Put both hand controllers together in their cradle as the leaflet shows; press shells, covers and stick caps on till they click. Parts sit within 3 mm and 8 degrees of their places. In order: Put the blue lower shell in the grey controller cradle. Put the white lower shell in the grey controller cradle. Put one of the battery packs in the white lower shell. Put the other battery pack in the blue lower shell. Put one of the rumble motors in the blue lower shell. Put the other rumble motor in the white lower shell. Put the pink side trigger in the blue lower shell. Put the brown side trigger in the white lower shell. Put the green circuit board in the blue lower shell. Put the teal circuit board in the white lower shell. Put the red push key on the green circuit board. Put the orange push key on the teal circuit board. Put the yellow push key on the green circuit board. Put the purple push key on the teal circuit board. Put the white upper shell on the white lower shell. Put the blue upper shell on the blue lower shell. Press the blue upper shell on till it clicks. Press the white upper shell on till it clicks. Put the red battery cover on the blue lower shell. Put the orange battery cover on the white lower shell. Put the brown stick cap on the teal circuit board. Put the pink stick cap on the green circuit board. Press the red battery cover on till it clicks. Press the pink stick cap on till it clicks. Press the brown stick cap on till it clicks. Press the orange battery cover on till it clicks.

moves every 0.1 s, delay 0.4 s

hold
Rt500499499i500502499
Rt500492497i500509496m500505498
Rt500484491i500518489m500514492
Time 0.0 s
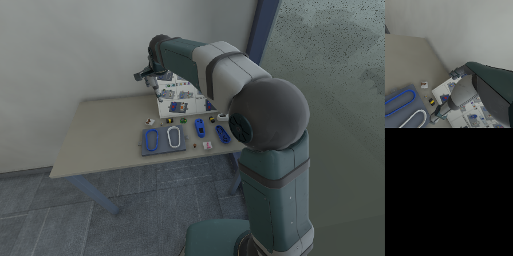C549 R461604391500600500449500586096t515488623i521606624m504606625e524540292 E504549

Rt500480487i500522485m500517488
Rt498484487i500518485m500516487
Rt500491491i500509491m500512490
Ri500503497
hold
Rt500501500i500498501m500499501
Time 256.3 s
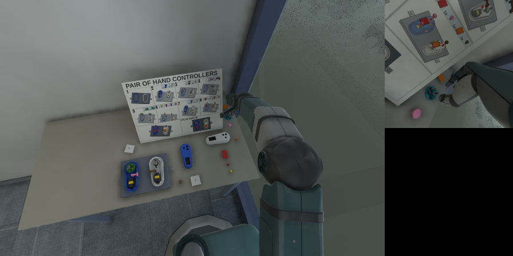C560 R548677379519598503482500598013t515527625i515567626m506544574e543575275 E577560

R500504499t500501500i500498500
R500508499t500505499i500495499m500499499
R500511499500499499500t500501500i500499500m500499500
R500511500t500504499i500496499m500500499
R499510500t500499500i500501500m500500501
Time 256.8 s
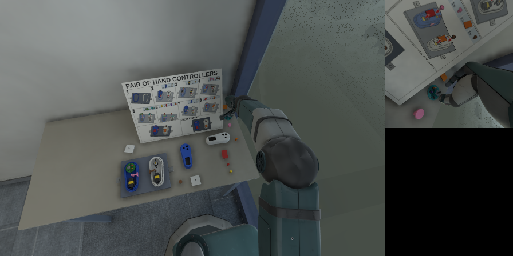C560 R548679379519598504481500598013t515527625i515567626m506544574e543577276 E577560

R499510500
R500507500i500501500
hold
hold
R500500499t500505500i500497500
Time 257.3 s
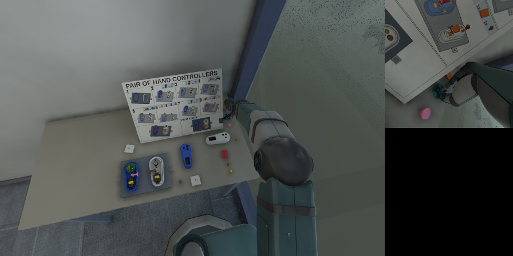C560 R548685378520598504480500598008t515530624i515563625m506543574e543580278 E577560

hold
R500500500i500497500
Rt500504500i500496500
hold
Rt500499500i500501500
Rt500503499i500497499m500500498
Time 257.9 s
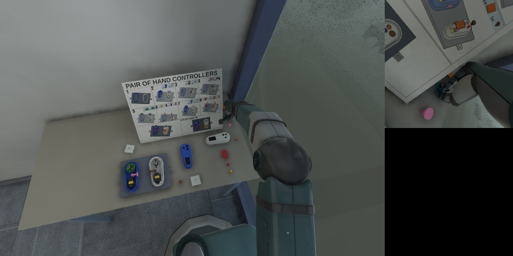C560 R548687378520598504480500598005t515533624i516562625m506543575e543581278 E577560

Rm500500497
Rt501504499i501496499m500500497
Rt501504499m500500497
Rm500500497
Rt500504499m500500497
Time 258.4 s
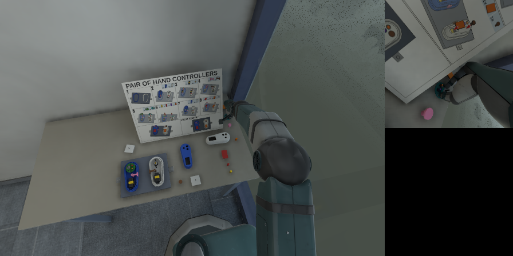C560 R548687378520598504480500598003t515534624i516560625m506543574e543581278 E577560

Rm500500497
R500498500
R500488500
R500476498
R499463491
R498458480
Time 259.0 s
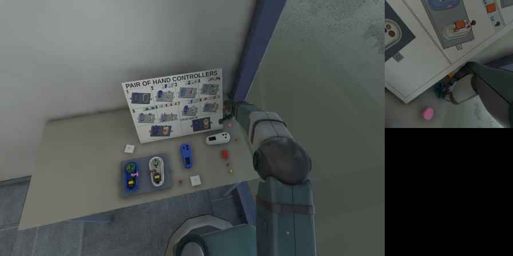C560 R548687378520598504480500598002t515535624i516559625m506544568e543581278 E577560

R497467463
R496483448
R495496441
R495503439
R496508441499499500500
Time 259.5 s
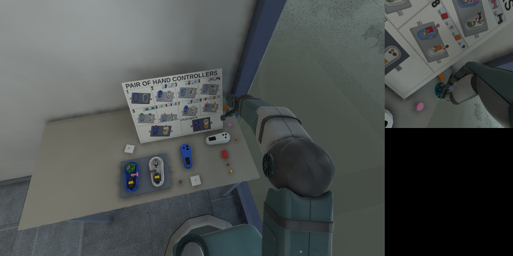C560 R548670372520598505480499598002t515535624i516559625m506544567e542569272 E577560

R496511447
R497511458
R498508470
R499504483
hold
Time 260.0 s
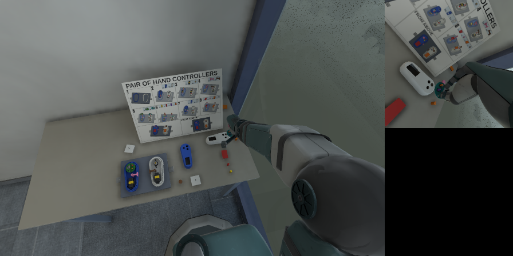C560 R545670341520598505479499598002t515535624i516559625m506544567e541550257 E577560

hold
hold
R500500500
B494500500
B485500500
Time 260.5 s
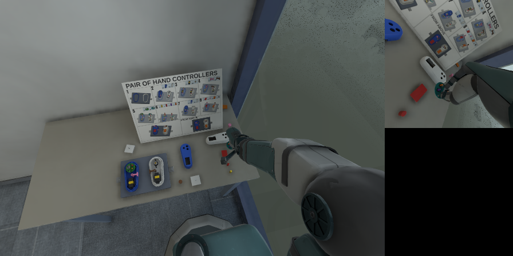C560 R544673330520598504479500598002t515535624i516559625m506544567e541547253 E577560

B474500500
B464500500
Rt501504499 B454500500
B447500500
B441500500
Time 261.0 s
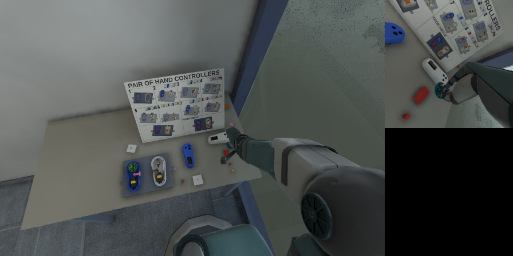C560 R544673330520598504479500598002t515535624i516559625m506544567e542547253 E577560

B437500500
B433500500
B432500500
B434500500
B437500500
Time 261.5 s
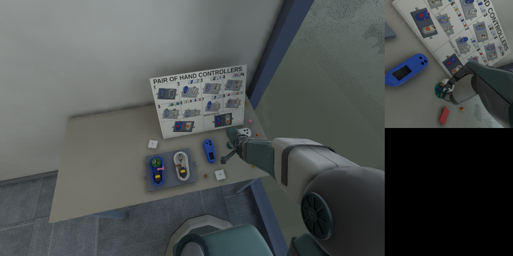C560 R544673330520598504479500598002t515535624i516559625m506544567e544547254 E577560

B441500500
B447500500
B455500500
B464500500
B474500500
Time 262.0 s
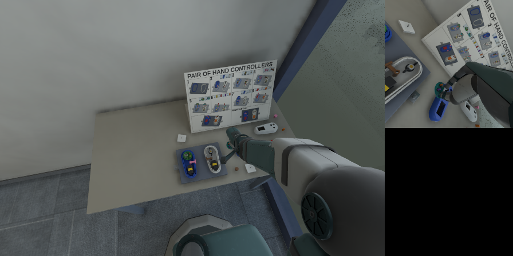C560 R544673330520598504479500598002t516535624i516559625m506544567e541547253 E577560

B484500500
hold
hold
hold
hold
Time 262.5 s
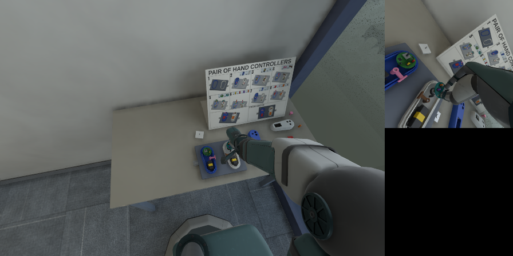C560 R545673330520598504479500598002t516535624i516559625m506544567e542547253 E577560

hold
hold
R502502501500500500500
R504504501
R503504501
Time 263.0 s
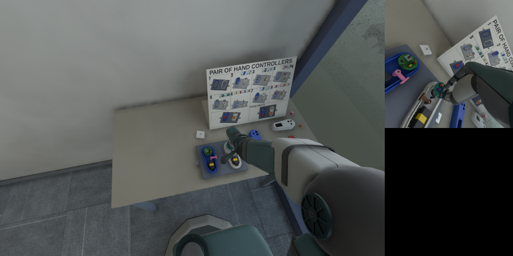C560 R544673330520598504479500598002t516535624i516559625m506544567e541547253 E577560

hold
hold
hold
R500503500
R500505500500501501500
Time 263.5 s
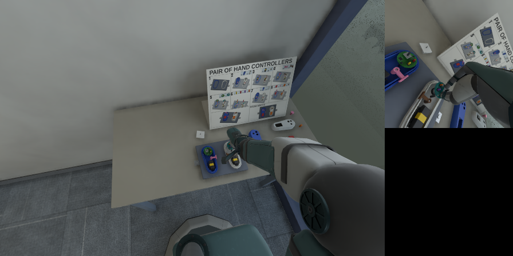C560 R545674331520598504480500598002t516535624i516559625m506544567e541548254 E577560

R500505500
R500504500
R500503500
R500503499
R500503499
R500504500
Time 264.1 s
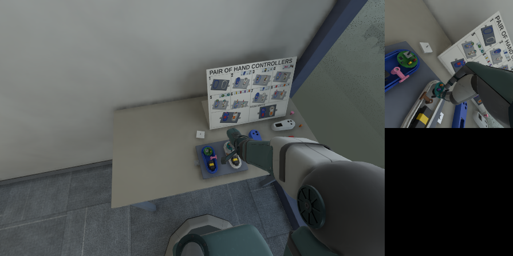C560 R545676331519598504480500598002t516535624i516559625m506544567e541549255 E577560

hold
hold
hold
hold
hold
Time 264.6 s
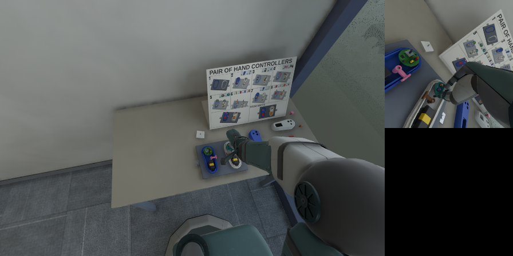C560 R545678331519598504480500598002t516535624i516559625m506544567e541550256 E577560

Rt501502500i500498500
Rt500501500i500499500
Rt500498500i500502500
hold
hold
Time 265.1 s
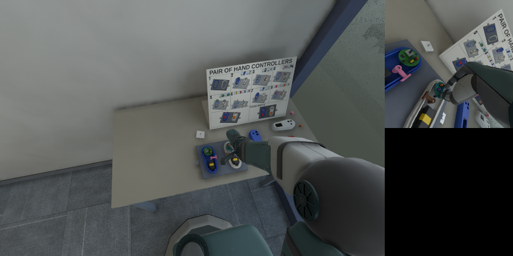C560 R545678331519598504480500598002t516535624i516559625m506544567e541550256 E577560

Rt500499500m500500501
Rt500498500m500500502
Rm500500502
Ri499501500m500500502
Rm500500502
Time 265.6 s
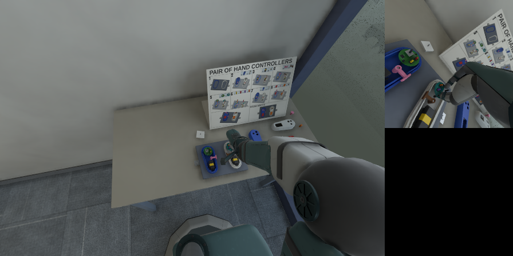C560 R545678331519598504480500598005t515532624i516561625m506544568e541550256 E577560

Rm500500502
R500494499m500500502
R500482499m500500502
R509475500500501499500m500500502
R524474500501504499500m500500502
R540479500501507499500t500498500i500501500
R552487499501509498500
R559494500501510498500t500499500
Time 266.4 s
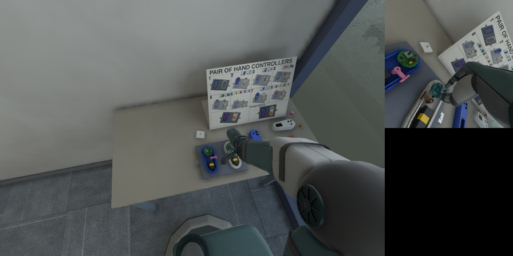C560 R545675331519598504480500598007t515531624i515563625m507543572e541548254 E577560

R561497500502510498500
R562498499501510497500
R562499499501509497500
R562501499501509497500
R562502498501509497500
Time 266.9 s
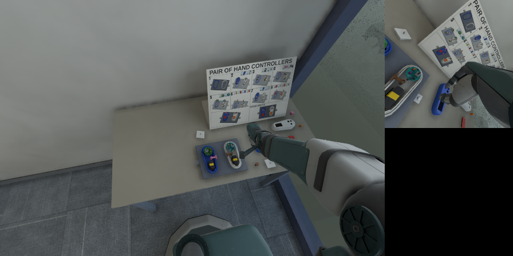C560 R567665331522597503493498600009t515530624i515563625m507543574e549544248 E577560

R561504498501509497500
R561507499501508497500
R555514499501507497500
R545523499501505497500
R530529498501503497500
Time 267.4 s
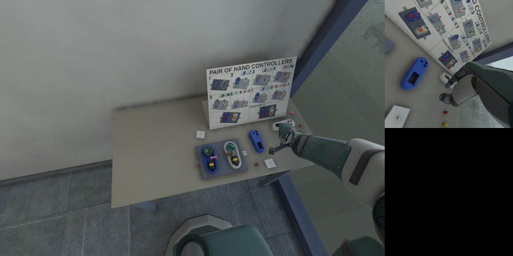C560 R599665331527596501511496599009t515530624i515563625m507543574e561548249 E577560

R514530498
R504522499
R501510500500499499500
hold
hold
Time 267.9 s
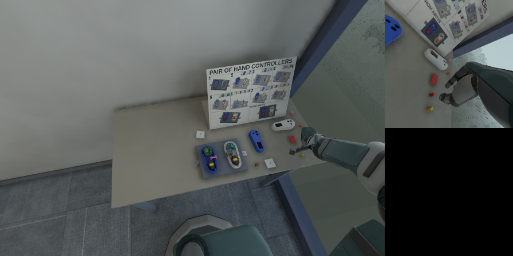C560 R624675331531595499522494597009t515530624i515563625m507543574e574558254 E577560

R499506499t500501500i500499500
R499512499t500504499i500496499m500500499
R499513499t500501500i500499500m500500501
R499509500t500503499i500497499m500500499
R500505500m500500497
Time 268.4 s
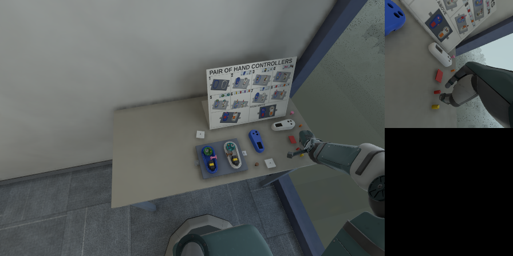C560 R625680331532595499521494598009t515530624i515563625m507543574e576562256 E577560

R500503500t500498500i500501500m499500501
Rt500501500i500499500m499500500
Rm500500499
Rt500502501i500498501m500500501
Rt500502501i500498501
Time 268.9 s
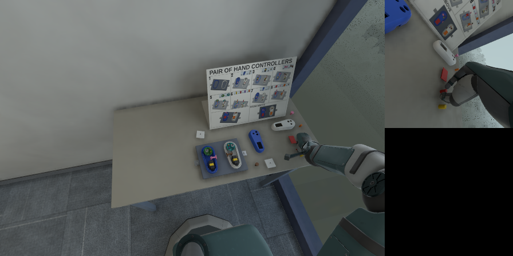C560 R625686331532595499521494598004t515533623i516560625m507543572e577565258 E577560

Rt499503501i500497501
Rt500501500i500499500
Rt500505499i501494499m500500499
Ri501494498m500500497
hold
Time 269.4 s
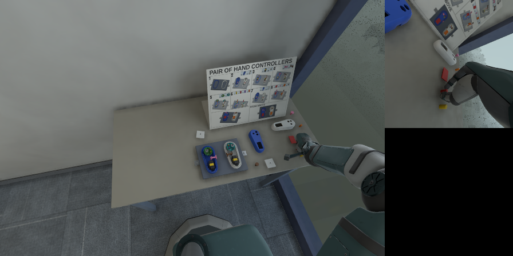C560 R625686331532595499521494598002t515534624i516559626m506543574e577566258 E577560

Rt500505499m500500497
Rm500500497
hold
hold
R500488500
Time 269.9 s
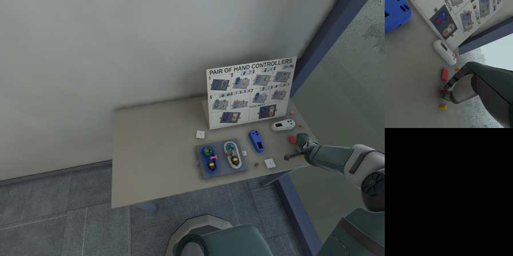C560 R625686331532595499521494598000t515536625i516556625m506543572e577566258 E577560

R499474500
R494461499
R486456499500498500500
R468463498500495500500
R451475498500492500500
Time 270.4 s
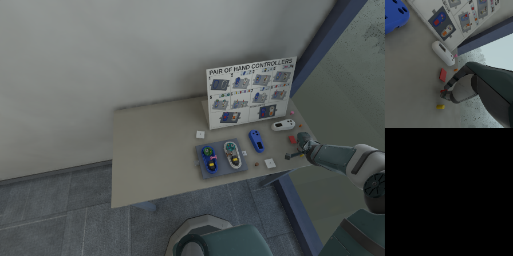C560 R625681331532595499521494598000t515536625i516556625m506543569e576562256 E577560

R443486498500491500500
R441493498500490500500
R440496498500490500500
R439498498500489501500
R438499498500489501500
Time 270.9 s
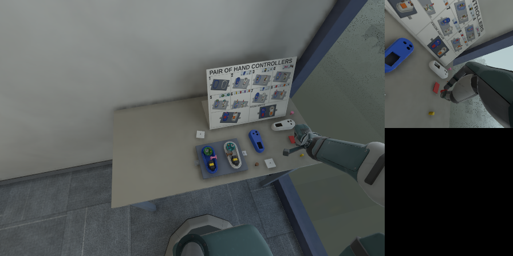C560 R609664330532595503512493599000t515536625i516556625m506543569e566550249 E577560

R438499498500488501500
R438500498500488500500
R437502498500487500500
R437502499500487501500
R437502499500487501500t502505498m500500499
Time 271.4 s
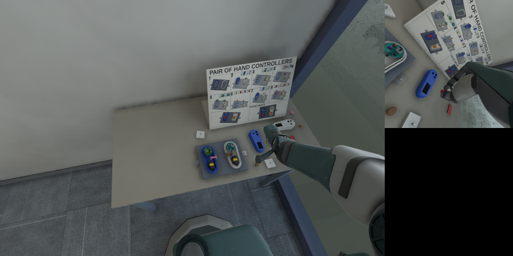C560 R574662328531595510490493599000t515536625i516556625m506543569e551542245 E577560

R438504498501487501500
R438505498501487501500
R440506498500487501500
R445508498500488500500
R461514498500492500500
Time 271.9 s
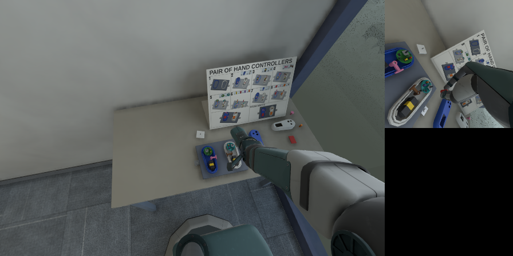C560 R545663328528595517469493595000t515536624i516556625m506544569e542541244 E577560

R479518499500496501500
R491513500
R496504500
hold
hold
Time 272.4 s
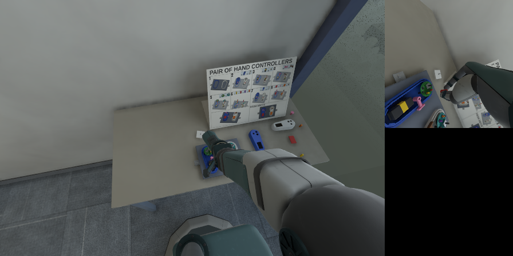C560 R520669327524594522451492587000t516536624i516556625m506544568e532543247 E577560

R500507500499499499500t499505499
R500512501
R500511501
R500506500499500500500
R500504499
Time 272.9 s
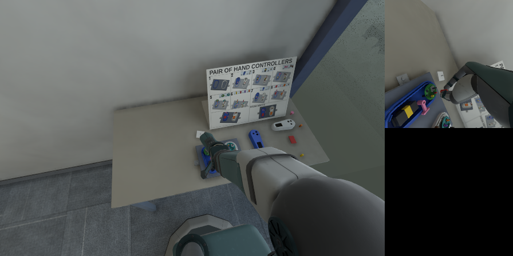C560 R519671327524595522451492587000t516536624i516556625m506544568e530545250 E577560

R500504500
R500503500
R499501500
hold
hold
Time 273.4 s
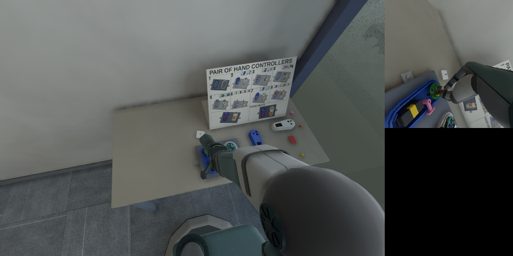C560 R519675327524595521450494586000t515536624i516556625m506544568e530547253 E577560

hold
hold
Rt501502499i500498499
Rt500499500i500499500
Rt500498500i500502500
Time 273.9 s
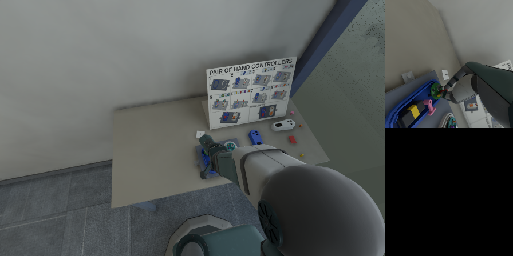C560 R518676327524595521450494586000t515536624i516556625m506544568e529548254 E577560

Rt500497500i500503500
hold
Rt500499500i499503500m500500501
Rm500500502
Rm500499503
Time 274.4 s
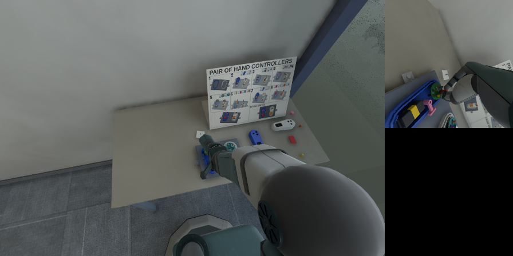C560 R518676327524595521450494586001t515534625i516557625m506544568e529548254 E577560

Rm500499503
Rm500500502
Rm500500502
R500494499m500501502
R500484499
R509478502500502500500
R526480508500506500500
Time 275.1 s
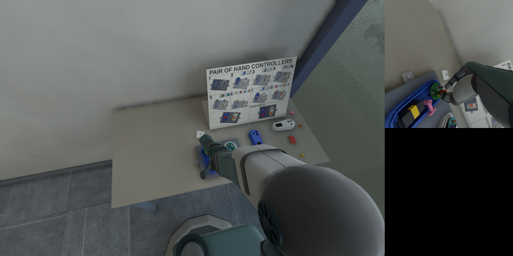C560 R518676327524595521450494586004t515533625i515560625m506543572e529548254 E577560

R541485513500509500500t500497500i499503500
R550491515500511500500
R554495516500511500500i500503500
R556497517500511499500
R556497516500511500500
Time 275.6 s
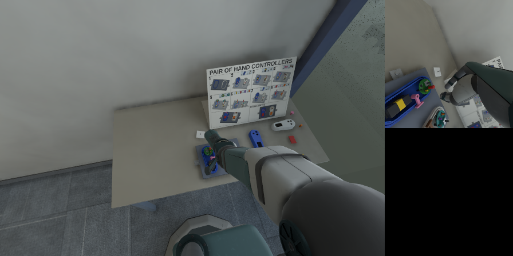C560 R526668329525595519455494589005t515533625i515561625m506544574e532544249 E577560

R556497516500511500500
R556498516501510499500
R556499516500510499500
R556499516500510500500
R556499515500509500500
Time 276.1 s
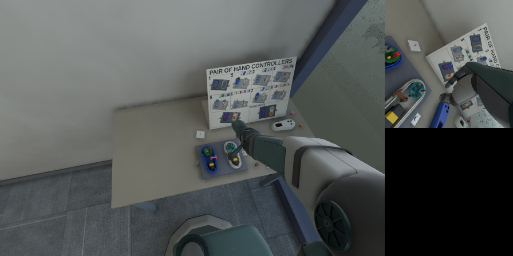C560 R554665338529595513475494597009t515530625i516564625m506544574e543545250 E577560

R556500515501509499500
R556500516501508499500
R555501516500508500500
R555502515500508500500
R555502515501507500500
